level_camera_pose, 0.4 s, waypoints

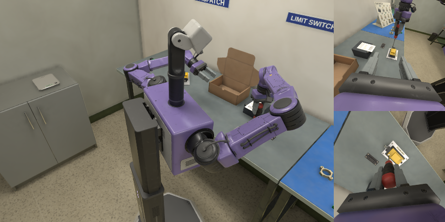R 451 735 913, 0 100 0, -100 0 -9, 30. L 241 682 1169, 70 34 -63, -67 0 -74, 58. Base. Camera 942, -1 62 78, 100 2 0
R613684478500600500400500491030 L560671542570534437433500426058 B500500500

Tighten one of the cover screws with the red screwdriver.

R614684478500600500459500409020
